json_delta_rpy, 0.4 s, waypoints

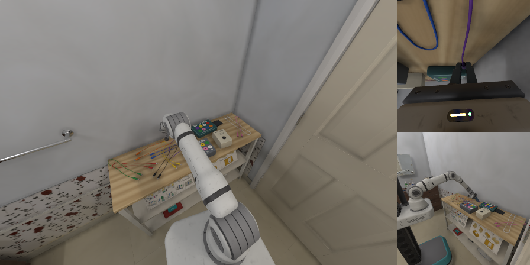R 805 -6 35, 35 -61 -71, 87 50 0, 10. Base. Head -18 43. Camera 2 124 792, 69 -23 -68, -31 -95 0

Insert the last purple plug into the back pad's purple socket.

{"arm": {"position": {"x": -10.8, "y": -7.4, "z": 48.4}, "rotation": {"roll": 19.7, "pitch": -3.0, "yaw": -15.8}, "grip": 0.01}}
